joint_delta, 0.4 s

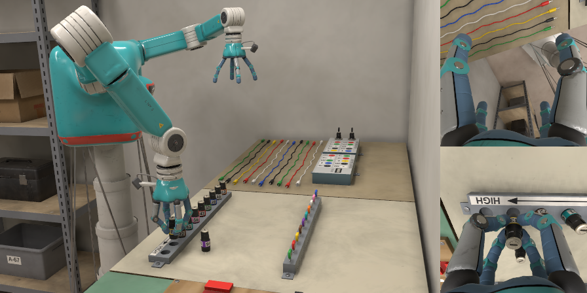R joints 14 112 -66 125 78 -36 11, 192 -527 56, -1 -1 -100, 95 32 -1, 17, tips 0 -15 122, 15 0 122, 0 15 122, -15 0 122. L joints 94 41 -64 90 -80 101 -19, 459 108 342, 0 0 -100, 0 -100 0, 126, tips 0 73 123, 73 0 123, 0 -73 123, -73 0 123. Torso joints 517. Base. Camera 185 -1582 498, 12 97 -23, 99 -13 -5

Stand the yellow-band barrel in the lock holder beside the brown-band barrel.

R490467495482460502466485t500509495i485500493m500486493r515500492 L500500500501500500500500 B500500500
